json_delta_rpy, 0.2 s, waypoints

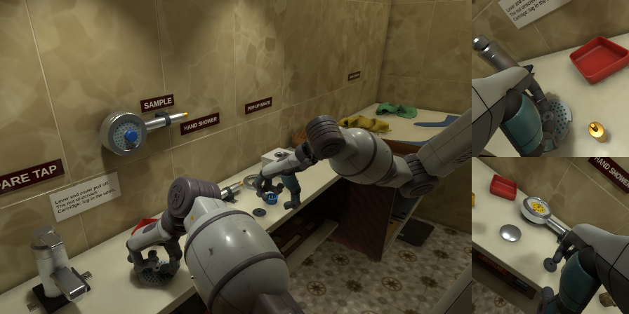R 602 61 867, 1 0 -100, 100 -1 1, 33, tips 24 22 137, 24 95 138, 9 55 92. L 728 408 808, -1 0 -100, -87 -50 1, 6, tips 24 -38 133, 27 -74 135, 8 -55 79. Camera 226 749 1348, 55 -73 -39, -80 -60 -2

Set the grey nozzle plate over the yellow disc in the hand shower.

{"right": {"position": {"x": 0.0, "y": 0.0, "z": -0.1}, "thumb": {"thumb_x": -0.1, "thumb_y": -0.1, "thumb_z": 0.0}, "index": {"index_x": 0.0, "index_y": 0.0, "index_z": 0.1}, "middle": {"middle_x": 0.0, "middle_y": 0.0, "middle_z": 0.1}}, "left": {"position": {"x": -0.1, "y": 0.0, "z": 4.7}, "grip": 0.03, "thumb": {"thumb_x": 0.3, "thumb_y": -2.0, "thumb_z": -1.2}, "index": {"index_x": 0.2, "index_y": 2.7, "index_z": -1.2}, "middle": {"middle_x": 0.0, "middle_y": 0.0, "middle_z": 1.5}}}
